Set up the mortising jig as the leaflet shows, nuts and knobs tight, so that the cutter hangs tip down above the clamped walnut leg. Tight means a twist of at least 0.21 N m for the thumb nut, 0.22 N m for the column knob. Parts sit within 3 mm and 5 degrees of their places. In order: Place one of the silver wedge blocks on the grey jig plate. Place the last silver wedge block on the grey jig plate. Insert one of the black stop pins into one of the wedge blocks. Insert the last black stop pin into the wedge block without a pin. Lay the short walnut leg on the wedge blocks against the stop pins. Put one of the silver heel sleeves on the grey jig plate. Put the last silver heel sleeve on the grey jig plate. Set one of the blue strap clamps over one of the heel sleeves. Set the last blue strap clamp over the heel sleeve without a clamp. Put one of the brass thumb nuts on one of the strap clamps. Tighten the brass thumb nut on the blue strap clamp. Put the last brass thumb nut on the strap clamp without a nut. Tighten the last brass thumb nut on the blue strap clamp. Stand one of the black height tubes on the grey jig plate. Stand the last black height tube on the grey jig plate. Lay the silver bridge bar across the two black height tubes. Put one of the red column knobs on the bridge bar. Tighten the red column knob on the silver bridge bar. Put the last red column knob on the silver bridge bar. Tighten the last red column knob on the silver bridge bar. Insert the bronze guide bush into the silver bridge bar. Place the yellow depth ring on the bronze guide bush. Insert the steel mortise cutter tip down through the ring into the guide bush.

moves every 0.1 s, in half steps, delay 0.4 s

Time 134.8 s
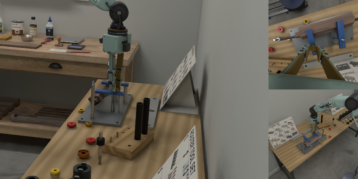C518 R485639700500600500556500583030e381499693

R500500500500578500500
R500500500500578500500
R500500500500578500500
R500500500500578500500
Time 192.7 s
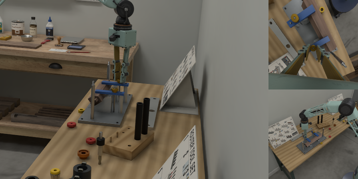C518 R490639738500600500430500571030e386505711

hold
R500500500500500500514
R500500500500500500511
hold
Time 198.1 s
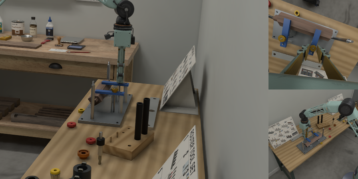C518 R490639737500600500495500600031e386505711

R500500500500548500500
R500500500500564500500
R500500500500574500500
R500500500500578500500
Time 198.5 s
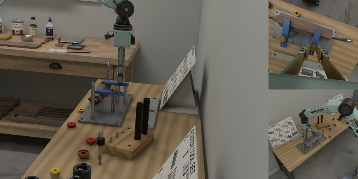C518 R490639737500600500498500600031e386505711

R500500500500578500500
R500500500500578500500
R500500500500578500500
R500500500500578500500
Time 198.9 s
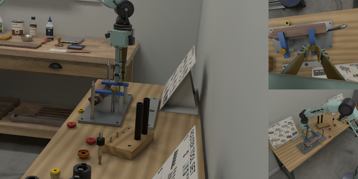C518 R490639737500600500543500590031e386505711

R500500500500578500500
R500500500500578500500
R500500500500578500500
R500500500500578500500
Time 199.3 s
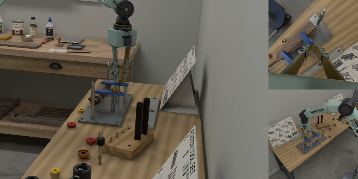C518 R490639738500600500587500549031e386505711

R500500500500578500500
R500500500500578500500
R500500500500578500500
R500500500500578500500
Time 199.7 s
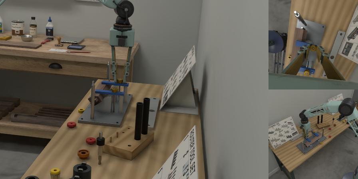C518 R490639738500600500600500490031e386505711

R500500500500578500500
R500500500500578500500
R500500500500578500500
R500500500500576500500
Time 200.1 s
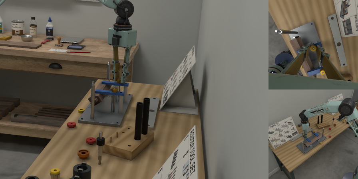C518 R490639738500600500576500435031e386505711

R500500500500576500500
R500500500500578500500
R500500500500578500500
R500500500500578500500
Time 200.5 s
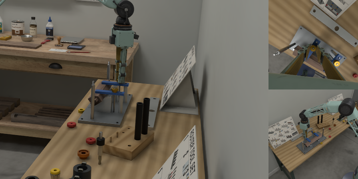C518 R490639737500600500526500403031e386505711

R499500502500578500500
R499500502500578500500
R500500500500578500500
R500500500500578500500
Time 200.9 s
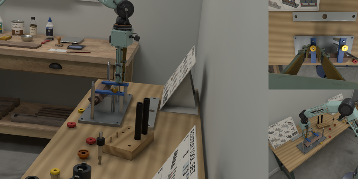C518 R490639737500600500466500406031e386505711

R500500500500578500500
R499500502500578500500
R500500500503578500500
R500500500503578500500
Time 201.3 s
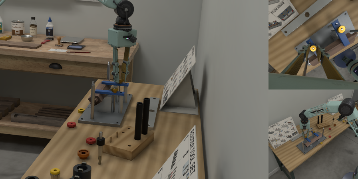C518 R490639737500600500419500442031e386505712

R500500500500578500500
R499500502497578500500
R499500502500578500500
R500500500503578500500
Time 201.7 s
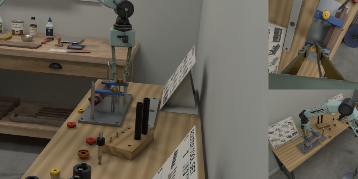C518 R490639737500600500400500499031e386505711

R500500500503576500500
R500500500500564500500
R500500500499548502500
R500498500500526500500
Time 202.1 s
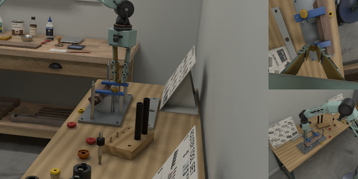C518 R490639737500600499417500556031e386505712

hold
hold
hold
hold
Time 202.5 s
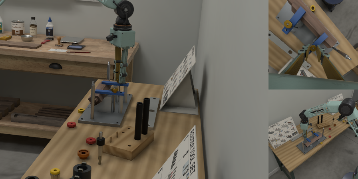C518 R490639737500600500454500589031e386505711

hold
hold
hold
R502498501500500500515
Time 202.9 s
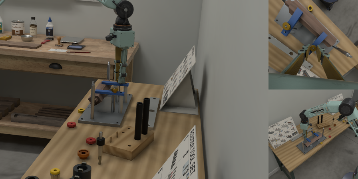C518 R490639737500600500457500590031e386504711

R502498501500500500510
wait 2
R498500499500490500500
R498500499500470500500
R500500500500450500500
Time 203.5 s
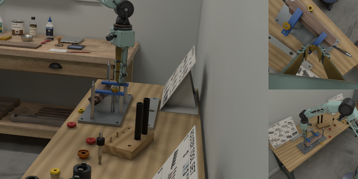C518 R490639738500600500457500590036e386505711

R502500501500432500500
R500500500500422500500
R500500500500420500500
R500500500500420500500
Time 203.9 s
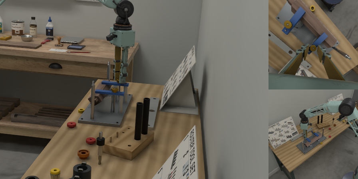C518 R490639737500600500447500585041e386504711

R500500500500420500500
R500500500500420500500
R500500500498420499500
R500500500498420499500
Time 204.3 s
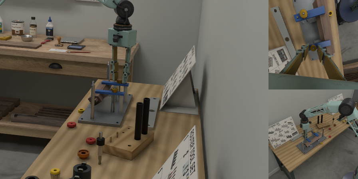C518 R490639737500600500410500543041e386505711

R500500500500420500500
R500500500500420500500
R500500500500420500500
R500500500500420500500
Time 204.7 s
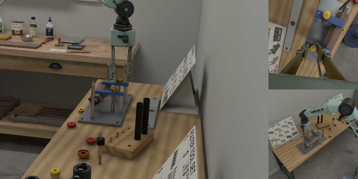C518 R490639737500600500400500490041e386504711

R500500500499420502500
R500500500499422502500
R500500500500420500500
R500500500500420500500
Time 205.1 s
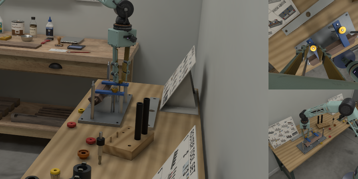C518 R490639738500600500431501428041e386504711

R500500500500420500500
R500500500500420500500
R500500500500420500500
R500500500500428500500
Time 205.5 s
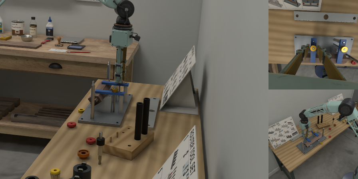C518 R490639737500600500486500401041e386505711

R500502500500444500500
R500500500500464500460
R500498500500484500500
hold
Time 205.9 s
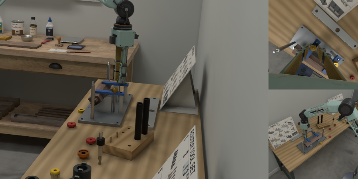C518 R490639737500600500546500411041e386505711

R500500500
hold
hold
R500500500500512500500
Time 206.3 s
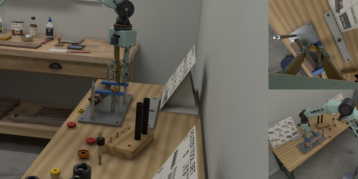C518 R490639737500600500571500429031e386505711

R500500500500532500500
R500500500500552500500
R500500500500568500500
R500500500500578500500
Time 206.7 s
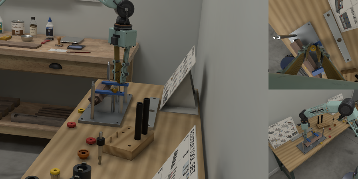C518 R490639737500600500570500428030e386505711

R500500500500580500500
R500500500500580500500
R500500500500580500500
R500500500500580500500
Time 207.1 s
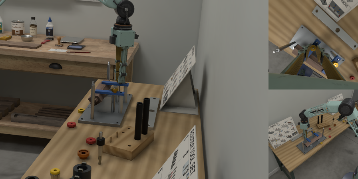C518 R490639737500600500532500405030e386505711

R500500500500580500500
R500500500500578500500
R500500500500578500500
R500500500500580500500
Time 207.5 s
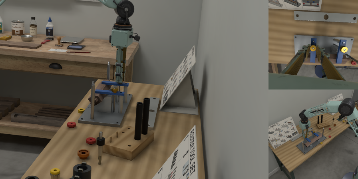C518 R490639737500600500471500404030e386505711

R500500500500580500500
R500500500500580500500
R500500500500578500500
R500500500500566500500
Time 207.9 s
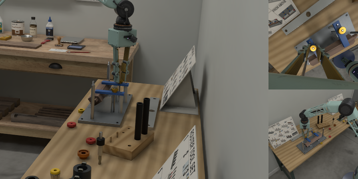C518 R490639737500600500421500439030e386505711

R500500500500552500500
R500500500500530500500
hold
hold
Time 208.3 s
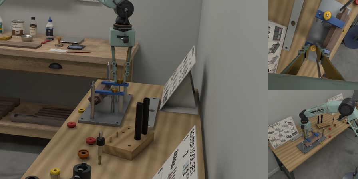C518 R490639737500600500400500494030e386505711

R500500500500502500500
hold
R500500500500502500514
R500500500500502500512
hold
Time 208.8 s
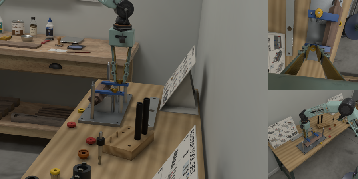C518 R490639737500600500401500511031e386505711

hold
hold
hold
R500494500
R500484500
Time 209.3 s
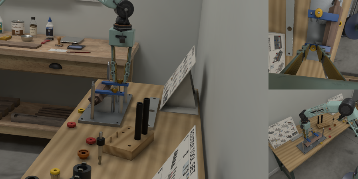C518 R490639737500600500401500511038e386505711

R501472496
R504462485
R511464462500500500504
R519474435
R526482410502498501500
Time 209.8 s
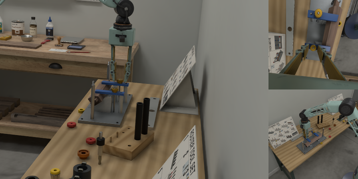C518 R490638737500600500401500512043e385504711

R529480394502498501497
R530478387499498502500
R531476385497498500500
R533478386
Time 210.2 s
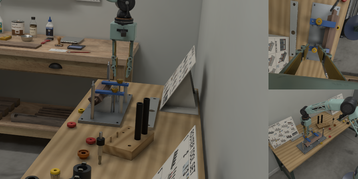C518 R491631732501600500401501512044e384502707

R531476385498498499500
R533478386
R531478385496498499500
R531480385496498499500
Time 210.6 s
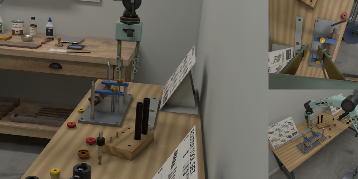C518 R499626705500600501401500510044e387504695

R530478387
R531478385497498500500
R533480386
R532480391
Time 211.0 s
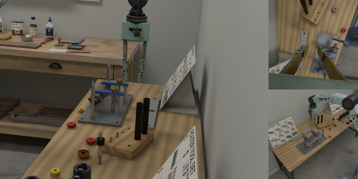C518 R506620680500600501400500509044e391507682

R528480398497498497500
R526484410
R522488424
R517502449
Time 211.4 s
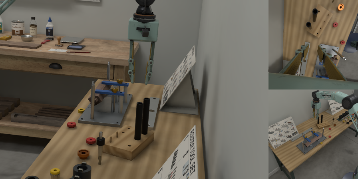C518 R513615655499600501400499507044e397514670

R509522471
R503532490
R501528498
R502516501
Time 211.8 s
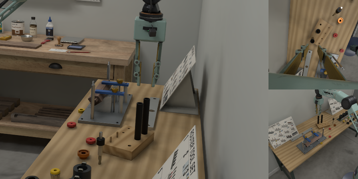C518 R518611635500600501400500506044e403521659

R502508501
hold
hold
hold
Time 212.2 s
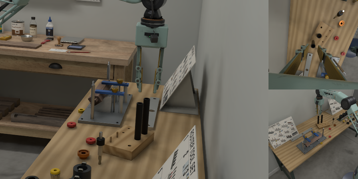C518 R519616630500600501400500506044e405524657

hold
hold
R499502502
hold
hold
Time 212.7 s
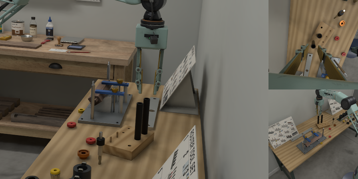C518 R520617630500600500400500506044e405524657

hold
R500510500
R501524498
R501542498
R500552500
R500552500500498500500
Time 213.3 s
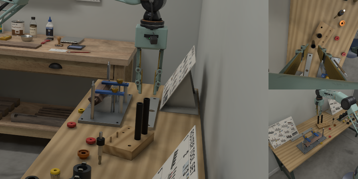C518 R519617631500600500400500506044e404523657

R500546500
R500532500
R499520502
R500508500
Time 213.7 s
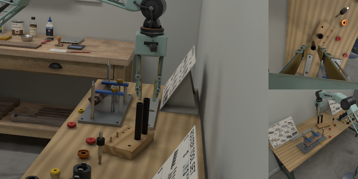C518 R520624630500600500400500506044e406525657

hold
hold
R500500500500500500460
R500500500500500500460
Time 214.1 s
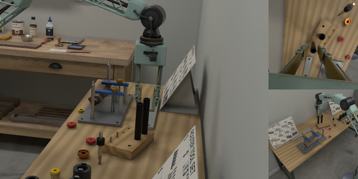C518 R519633631500600500400500505044e407526657

R500500500500500500460
R500500500500500500470
hold
hold
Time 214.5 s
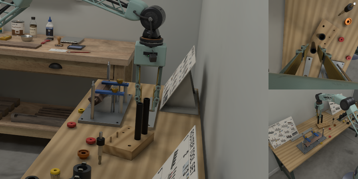C518 R520634630500600500400500505036e407526657

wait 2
R500490500
R500476500
R499458502
R499446502
R495438503
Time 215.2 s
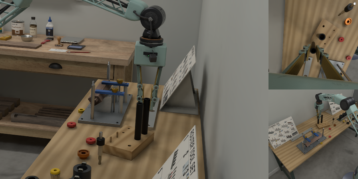C518 R520634630500600500400500505025e407526657

R489436509
R467438527
R443442546
R424444559
